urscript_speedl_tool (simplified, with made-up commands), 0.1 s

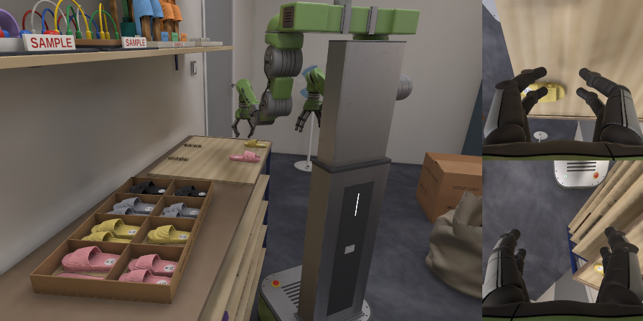R 365 412 1571, 0 100 0, -92 0 -40, 126, tips 18 -74 147, 18 74 147, -18 74 147, -18 -74 147. L 20 477 1653, 0 100 -1, -98 0 18, 49, tips 18 33 146, 18 -33 146, -18 -33 146, -18 32 146. Base. Camera 575, 0 36 93, 100 -1 0

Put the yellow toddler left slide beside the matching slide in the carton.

right: speedl(in_tool([-0.001, -0.004, 0.001, 0.00, 0.00, 0.00]), a=5)
right: rq_move(0)
right: set_thumb([0.000, 0.000, 0.000])
right: set_index([0.000, 0.000, 0.000])
right: set_middle([0.000, 0.000, 0.000])
right: set_ring([0.000, 0.000, 0.000])
left: speedl(in_tool([-0.190, -0.095, 0.029, 0.00, 0.00, 0.00]), a=5)
left: rq_move(155)
left: set_thumb([0.000, 0.000, 0.000])
left: set_index([0.000, 0.000, 0.000])
left: set_middle([0.000, 0.000, 0.000])
left: set_ring([0.000, 0.000, 0.000])
set_base([0.000, 0.000, 0.00])
